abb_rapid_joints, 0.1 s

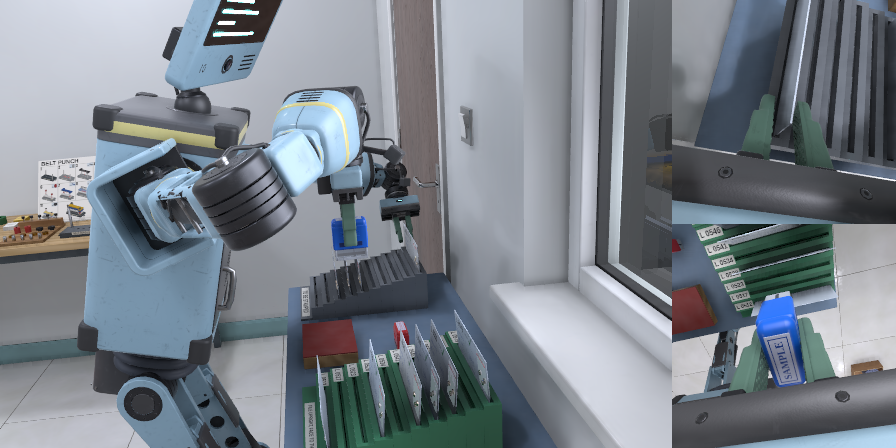R joints 125 65 -86 131 112 -100 -111, 321 -269 370, 0 1 -100, -1 -100 -1, 26. L joints 73 53 -61 46 -61 88 -107, 522 436 132, 3 -70 -71, -100 0 -4, 18. Torso joints 489. Base. Camera 260 -1280 681, 4 96 -27, 99 -6 -8
T_ROB_R: MoveAbsJ [125.0,64.9,-86.5,131.3,111.5,-100.0,-110.9], vmax, fine, tool0;
T_ROB_R: g_MoveTo 26.2;
T_ROB_L: MoveAbsJ [72.8,52.6,-61.0,45.7,-61.1,87.8,-106.8], vmax, fine, tool0;
T_ROB_L: g_MoveTo 18.3;
Set_torso [488.5];
Set_base [0.0,0.0,0.0];

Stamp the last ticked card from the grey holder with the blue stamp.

T_ROB_R: g_MoveTo 0.2;
T_ROB_L: MoveAbsJ [72.8,52.5,-61.1,45.6,-61.1,87.8,-106.8], vmax, fine, tool0;
T_ROB_L: g_MoveTo 0.3;
